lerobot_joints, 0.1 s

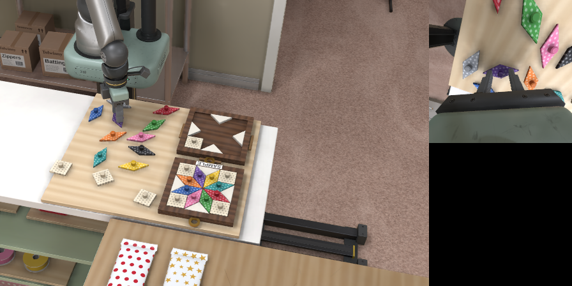R joints 0 20 30 134 -21 30 -75, 355 162 39, 0 0 -100, 85 52 0, 36. Torso joints 524. Camera 1719 621 1265, -73 -8 -68, -17 98 7
{"j1.pos": -0.2, "j2.pos": 20.4, "j3.pos": 30.0, "j4.pos": 134.2, "j5.pos": -20.6, "j6.pos": 29.7, "j7.pos": -74.7, "grip.pos": 33, "t1.pos": 523.6}

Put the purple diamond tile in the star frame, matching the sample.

{"j1.pos": -0.5, "j2.pos": 20.3, "j3.pos": 29.7, "j4.pos": 134.4, "j5.pos": -21.0, "j6.pos": 29.2, "j7.pos": -74.2, "grip.pos": 0, "t1.pos": 523.6}
